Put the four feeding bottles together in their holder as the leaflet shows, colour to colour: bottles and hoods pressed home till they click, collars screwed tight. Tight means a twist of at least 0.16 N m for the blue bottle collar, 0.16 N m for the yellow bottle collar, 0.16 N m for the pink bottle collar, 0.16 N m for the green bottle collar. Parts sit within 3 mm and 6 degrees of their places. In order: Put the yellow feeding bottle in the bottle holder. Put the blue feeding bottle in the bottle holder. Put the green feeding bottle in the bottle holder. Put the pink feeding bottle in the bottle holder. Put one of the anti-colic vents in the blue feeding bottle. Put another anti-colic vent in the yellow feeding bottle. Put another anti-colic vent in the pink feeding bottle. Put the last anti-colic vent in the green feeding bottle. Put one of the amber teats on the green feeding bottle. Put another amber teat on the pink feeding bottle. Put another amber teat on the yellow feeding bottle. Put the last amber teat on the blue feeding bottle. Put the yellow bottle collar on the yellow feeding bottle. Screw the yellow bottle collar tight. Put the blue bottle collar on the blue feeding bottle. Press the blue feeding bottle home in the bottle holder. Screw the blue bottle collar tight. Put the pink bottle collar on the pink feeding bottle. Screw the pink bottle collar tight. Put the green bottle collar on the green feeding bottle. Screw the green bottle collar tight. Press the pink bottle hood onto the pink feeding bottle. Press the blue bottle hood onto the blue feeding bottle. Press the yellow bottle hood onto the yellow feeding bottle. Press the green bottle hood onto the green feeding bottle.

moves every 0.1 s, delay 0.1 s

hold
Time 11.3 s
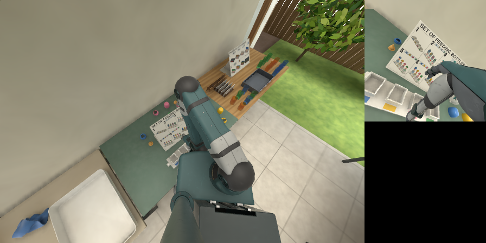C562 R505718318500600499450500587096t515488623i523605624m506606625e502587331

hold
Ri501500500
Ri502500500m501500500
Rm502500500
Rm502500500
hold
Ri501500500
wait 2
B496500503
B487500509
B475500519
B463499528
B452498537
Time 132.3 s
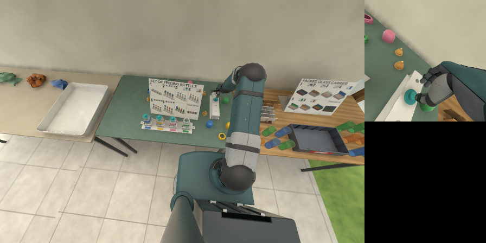C562 R570700421500600500519500598028t515525625i524568626m506568625e558577338

R500507500e500510498
hold
R500500500
hold
hold
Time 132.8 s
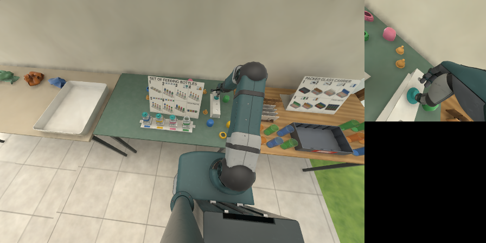C562 R570698421500600500519500598028t515525625i524568626m506568625e558577337

R499506496
R498511493
R498514494
R499513496t500506500i500494500m500495500
R499508498
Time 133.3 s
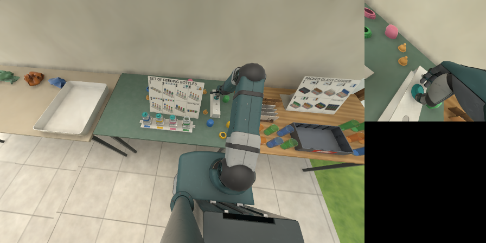C562 R570702419500600500519500598027t515526625i524568626m506568625e558579338

R500504500t500506500i499494500m500495500
Rt500505500i499494500m500494500
Rt500505500i500494500
Rt500502499i500498499m500499499
Rt500506497i499498498m500498498
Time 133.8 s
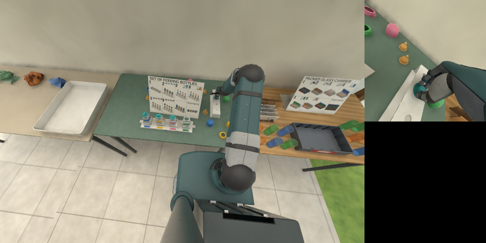C562 R570704419500600500519500598014t515531625i524560626m506561626e558580339

Rt501511496i499497498m500496497
Rt501511497i499495499
Ri499495499
hold
R500497500
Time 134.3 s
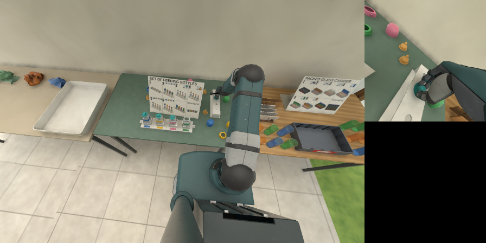C562 R570704419500600500519500598013t516533624i524560626m506562625e558580339

R500486500
R500473499
R499460499
R497453497
R489453487499499500500
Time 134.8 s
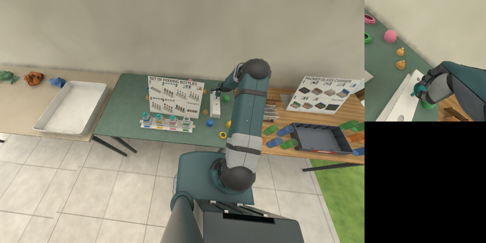C562 R570694418500600500519500598013t516533624i524560626m506562625e557572335

R479459476499497500500
R466465466500495500500
R455470460500493500500
R449476458499491500500
R446480459499489500500
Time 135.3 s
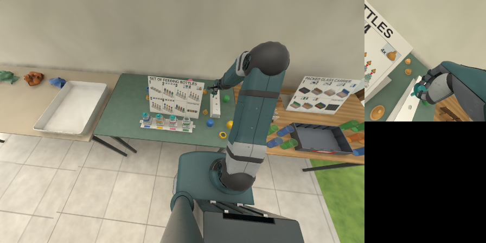C562 R554671403500600501511499599013t516533624i524560626m506562625e550552321

R444483459499489500500
R443485458499488500500
R442487456499487500500
R442491454499486501500
R444497453499486501500
